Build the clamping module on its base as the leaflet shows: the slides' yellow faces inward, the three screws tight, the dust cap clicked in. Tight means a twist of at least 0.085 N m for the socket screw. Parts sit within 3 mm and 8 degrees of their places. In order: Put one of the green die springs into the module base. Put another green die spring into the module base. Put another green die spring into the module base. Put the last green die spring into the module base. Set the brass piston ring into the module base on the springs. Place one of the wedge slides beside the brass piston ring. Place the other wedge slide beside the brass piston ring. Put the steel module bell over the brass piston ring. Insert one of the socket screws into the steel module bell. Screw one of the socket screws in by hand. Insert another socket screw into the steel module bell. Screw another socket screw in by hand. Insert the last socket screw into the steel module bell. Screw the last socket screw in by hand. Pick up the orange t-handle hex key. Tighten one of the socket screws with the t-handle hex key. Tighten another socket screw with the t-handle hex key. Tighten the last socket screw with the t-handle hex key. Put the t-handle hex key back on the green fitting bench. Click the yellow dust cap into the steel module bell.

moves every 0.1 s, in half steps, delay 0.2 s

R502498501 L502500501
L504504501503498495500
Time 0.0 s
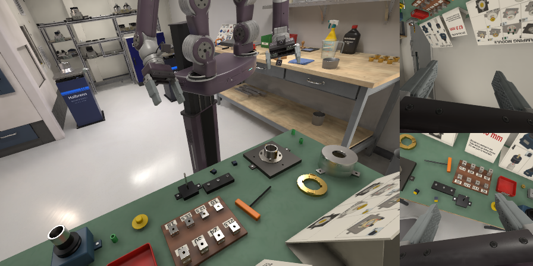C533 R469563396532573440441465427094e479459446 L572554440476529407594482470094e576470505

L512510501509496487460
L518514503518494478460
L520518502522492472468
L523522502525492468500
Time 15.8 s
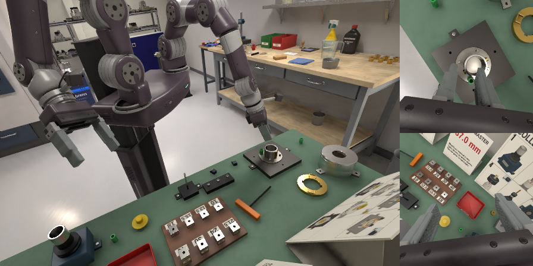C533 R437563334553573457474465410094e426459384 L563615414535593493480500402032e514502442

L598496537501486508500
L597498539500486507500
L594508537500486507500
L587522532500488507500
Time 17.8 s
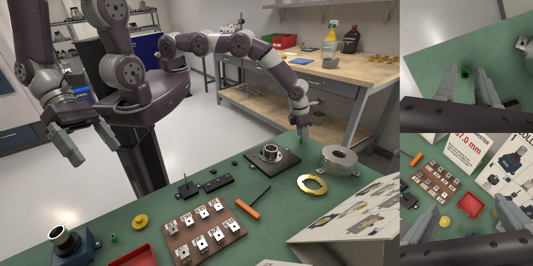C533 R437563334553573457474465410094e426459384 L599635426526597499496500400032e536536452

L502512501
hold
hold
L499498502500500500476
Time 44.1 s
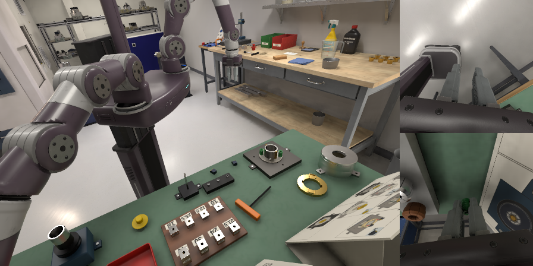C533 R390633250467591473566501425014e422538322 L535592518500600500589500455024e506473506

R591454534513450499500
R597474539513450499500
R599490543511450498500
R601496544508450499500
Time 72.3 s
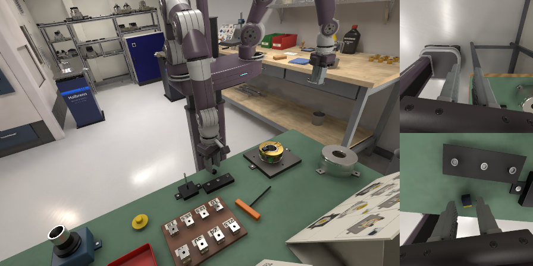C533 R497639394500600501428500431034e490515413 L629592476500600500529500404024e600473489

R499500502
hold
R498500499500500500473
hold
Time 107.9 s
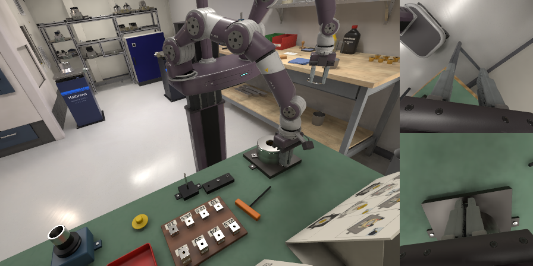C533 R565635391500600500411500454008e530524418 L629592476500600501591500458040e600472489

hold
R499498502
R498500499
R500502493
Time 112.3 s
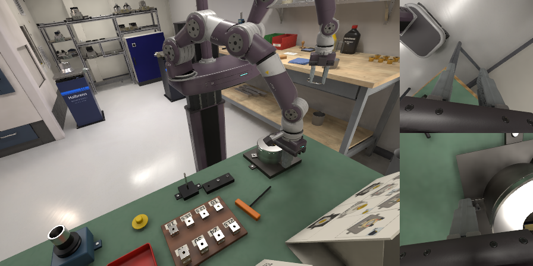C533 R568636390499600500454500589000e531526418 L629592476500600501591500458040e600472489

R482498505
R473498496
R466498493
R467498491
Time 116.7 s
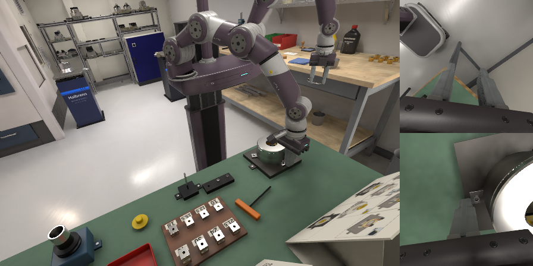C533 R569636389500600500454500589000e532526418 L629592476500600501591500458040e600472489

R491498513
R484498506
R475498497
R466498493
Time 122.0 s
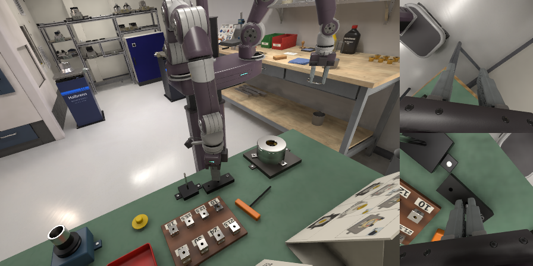C533 R500630378500600498521502598008e492508404 L629592476500600501591500458040e601472489

R538446519477542484500
R538448519478542479500
R539450520482542477500e512458538 Le499500502
R547456523484540474500e520462531 Le499500502
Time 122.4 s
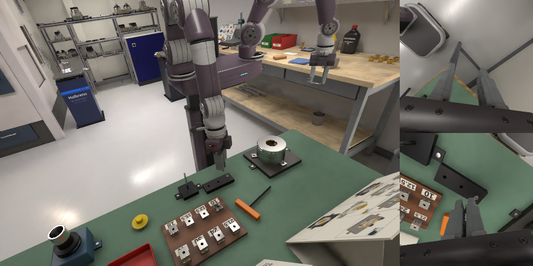C533 R506621381507598482546513588008e494497414 L629592476500600501591500458040e601472489

R560472532492540470500
R572488543502544470500
R581496552512550469500
R585498557520554468500
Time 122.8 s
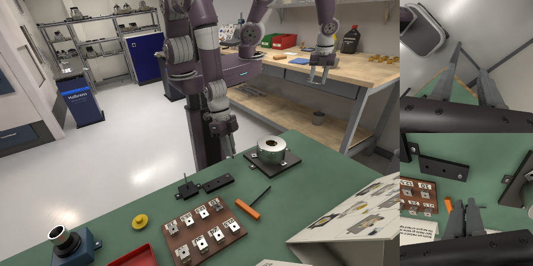C533 R518613387517593469574508567008e500492421 L629592476500600501591500458040e600472489

R588500559525556468500
R588500559527556472500
R582500560529554479500
R575500557531550487500
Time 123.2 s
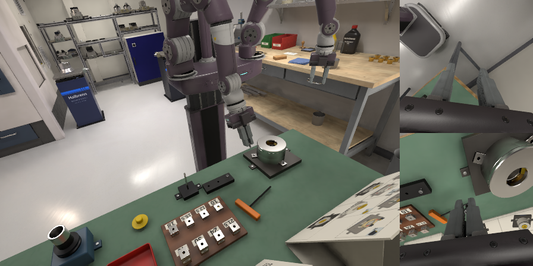C533 R537613399525593473594483529008e511492429 L629592476500600501591500458040e600472489

R563500549531544497500
R555500543530540506500
R547500541525536510500
R541500539520532514500
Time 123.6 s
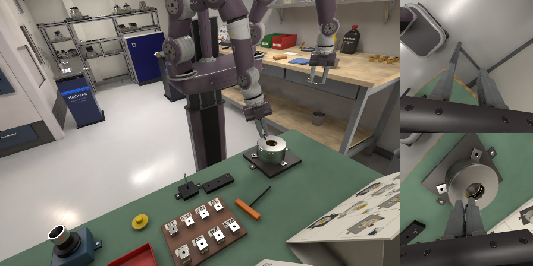C533 R553613411520597487596478483008e519493433 L629592476500600501591500458040e600472489

R537502534517530514500
R534508531516534516500
R533514530516538519500
R524528524511526512500
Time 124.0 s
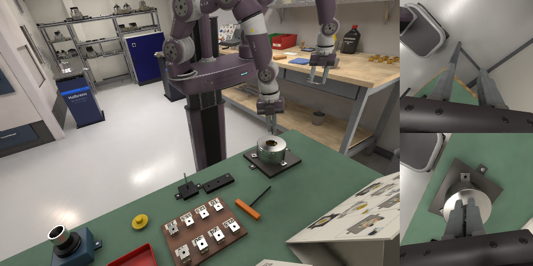C533 R561614418508600495591491460008e528496436 L629592476500600501591500458040e600472489

R517542514
R507530507
R500508503
hold
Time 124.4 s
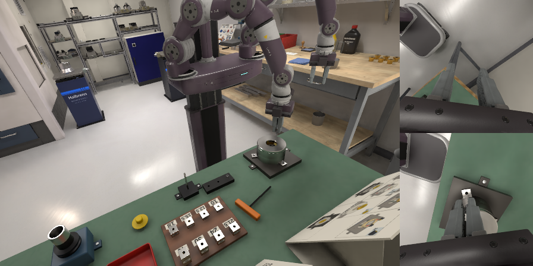C533 R567621422499600501584501446008e534504437 L629592476500600501591500458040e600472489

hold
hold
hold
R497500500
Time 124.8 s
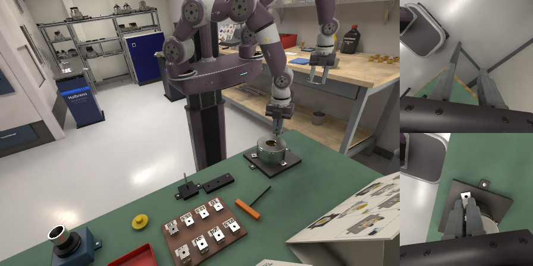C533 R567621422500600500584500446008e534504437 L629592476500600501591500458040e600472489

hold
hold
R497498500
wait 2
R496516499
R493534500
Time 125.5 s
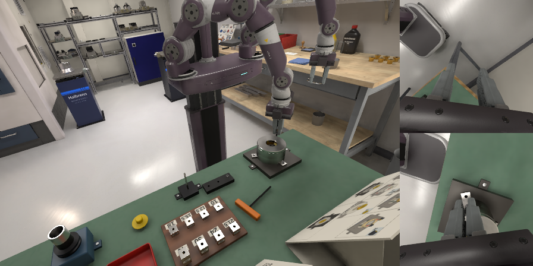C533 R567621422500600500584500446008e534504437 L629592476500600501591500458040e600472489

R493540500
R496538499
R497530500
R499520502
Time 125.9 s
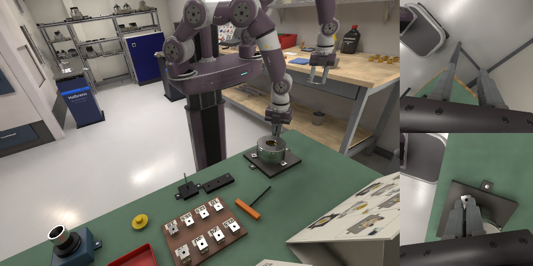C533 R566630422500600500584500446008e536511435 L629592476500600501591500458040e600472489

R499514502
R497510500
R497510500
R497510500
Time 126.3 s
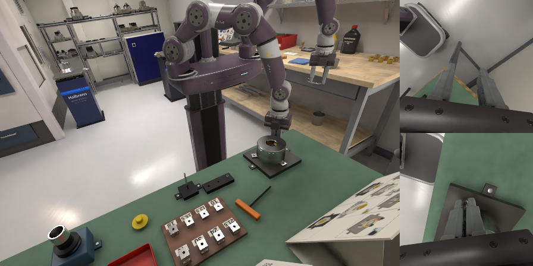C533 R566634422500600500584500446008e537514435 L629592476500600501591500458040e600472489

hold
hold
hold
hold
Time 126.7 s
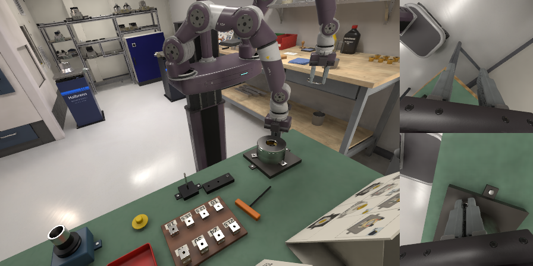C533 R566635422500600500584500446008e537515435 L629592476500600501591500458040e600472489

R496498502500500500514
R496498502500500500509
R499498502
hold
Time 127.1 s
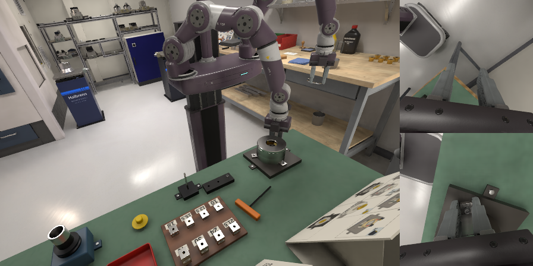C533 R566635422500600500584500446022e537515435 L629592476500600501591500458040e600472489

hold
R501500506
R504500512500498500500
R506500516500490500500
R509498519500478500500
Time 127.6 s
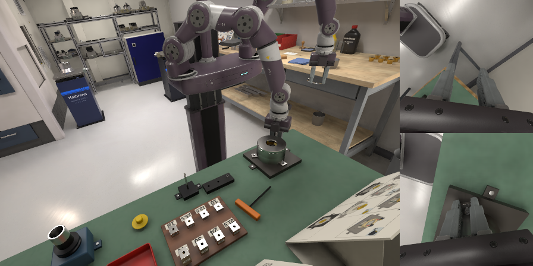C533 R567636423500600500585500447017e538516436 L629592476500600501591500458040e600472489

R510498517500458500500
R508498513498442499500
R505498506498436499500
R504498501500434500483
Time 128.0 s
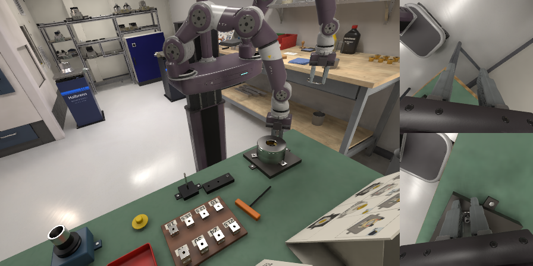C533 R569636427500600500597500475017e539516438 L629592476500600501591500458040e600472489

R502500497500432500500
R499498494500432500500
R500498493500432500500
R500498493500432500500
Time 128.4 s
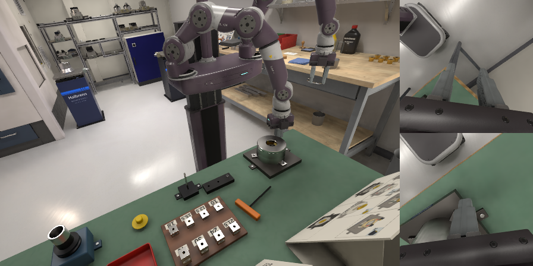C533 R570636426500600500596500527000e539517438 L629592476500600501591500458040e600472489

R497498493500432500500
R496498492500436500500
R494498491498444499500
R494498491498456499500
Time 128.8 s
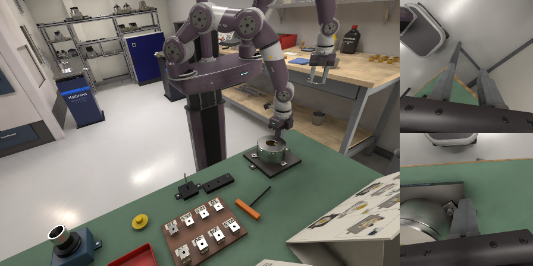C533 R570636425500600501574500567000e539517437 L629592476500600501591500458040e600472489

R495498497499474502500
hold
hold
hold
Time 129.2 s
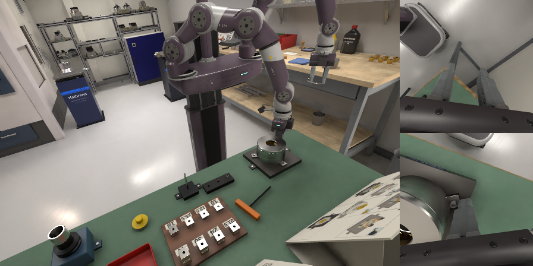C533 R570636423500600500553500585000e539517436 L629592476500600501591500458040e600472489

R480500511
R465500519
R470498508
R485498494
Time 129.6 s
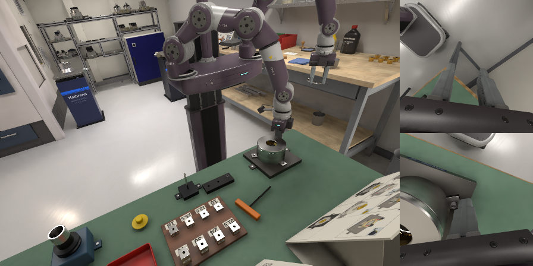C533 R566636425500600500553500585000e538515437 L629592476500600501591500458040e600472489

R502500487
R513500482
R521500478
R522500479
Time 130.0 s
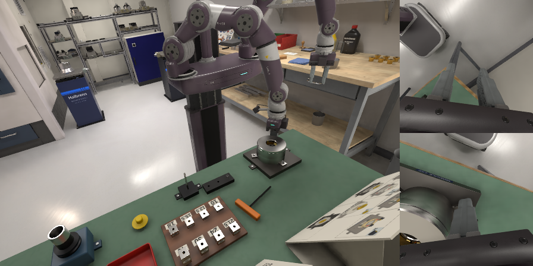C533 R566636424499600500553500585000e538516436 L629592477500600500591500459040e600472489

R517500490
R507498505
R483498520
R467498526
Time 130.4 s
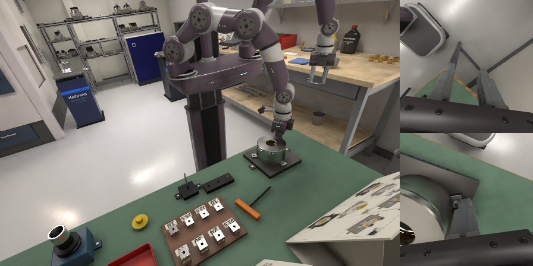C533 R570636422499600500554500584000e539517436 L629592476500600501591500458040e600472489

R469498513
R483498496
R501498484
R515498481
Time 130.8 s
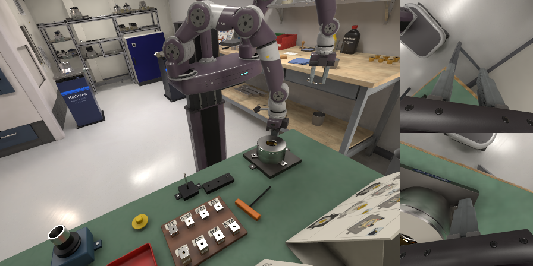C533 R565636425500600500553500584000e537515436 L629592476500600500591500459040e600472489

R524500476
R523498477
R516498491
R505498506
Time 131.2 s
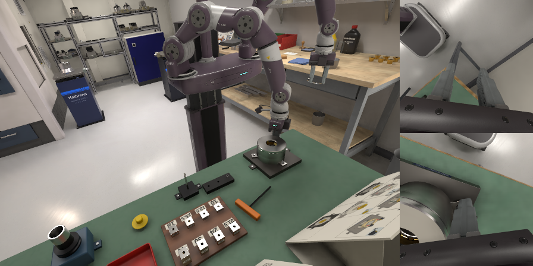C533 R568636423499600501554500584000e538517435 L629592477500600500591500459040e600472489

R483498520498500499500
R466498525
R470498511
R485498494
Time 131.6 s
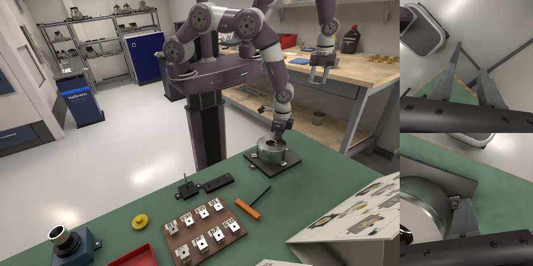C533 R567636425500600500554500584000e538515437 L629592476500600501591500458040e600472489

R500498486
R513500482
R521500478
R523498477
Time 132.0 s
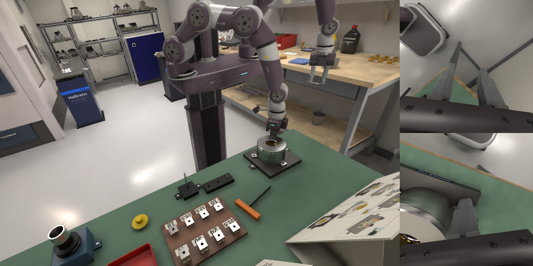C533 R566636424500600501554500584000e538516436 L629592477500600500591500459040e600472489

R517498490
R507498505
R485498519
R467498526
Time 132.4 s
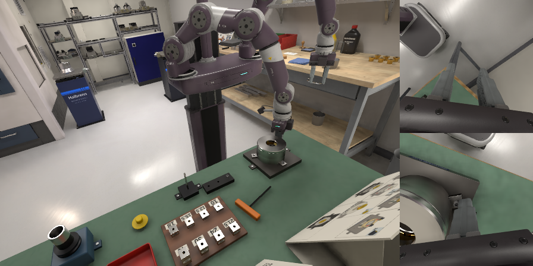C533 R570636422500600500554500584000e539517436 L629592476500600501591500458040e600472489

R471498514
R485498494
R501498484
R513500482
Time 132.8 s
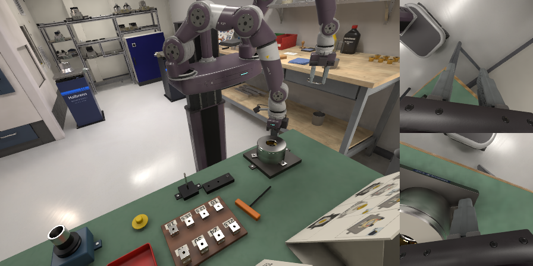C533 R565636425500600500554500584000e537515436 L629592477500600500591500459040e600472489

R522500476
R522498479
R517498490
R507498505
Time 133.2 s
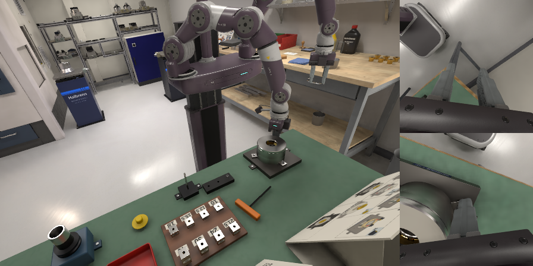C533 R569636423499600501554500584000e538517435 L629592477500600500591500459040e600472489

R485498519
R467498526
R471498514
R483498496
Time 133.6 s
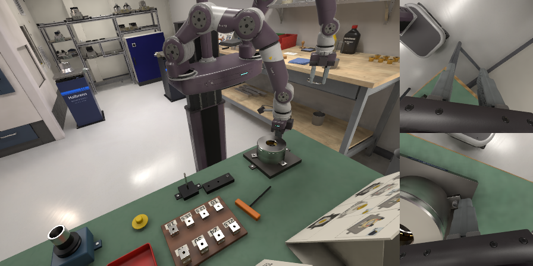C533 R567636424500600500554500584000e538516437 L629592476500600501591500458040e600472489

R501498484
R514500480
R521500478
R522498479
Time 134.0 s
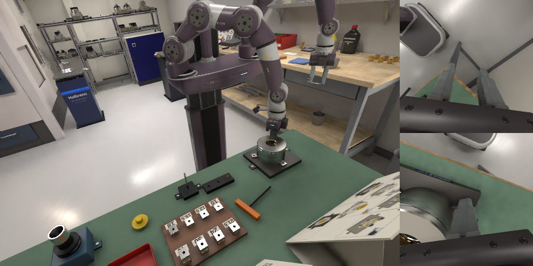C533 R565636425499600501554500584000e538516436 L629592477500600500591500459040e600472489

R517498490
R507498505
R483498520
R467498526
